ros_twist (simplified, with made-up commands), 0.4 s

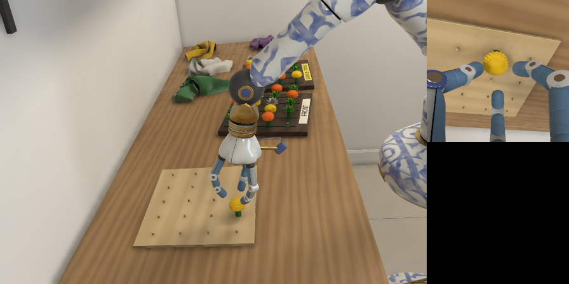R 572 159 76, 17 3 -98, 34 93 9, 42, tips 0 -29 147, 26 15 146, -25 14 146. Base. Camera 469 1045 663, 14 -88 -45, -99 -10 -11

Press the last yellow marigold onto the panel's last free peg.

twist: {linear: {x: -0.001, y: -0.004, z: -0.018}, angular: {x: 0.00, y: 0.00, z: 0.00}}
gripper: {position: 0.042}
thumb: {thumb_x: 0.000, thumb_y: 0.000, thumb_z: 0.000}
index: {index_x: 0.000, index_y: 0.000, index_z: 0.000}
middle: {middle_x: 0.000, middle_y: 0.000, middle_z: 0.000}
cmd_vel: {linear: {x: 0.000, y: 0.000}, angular: {z: 0.000}}
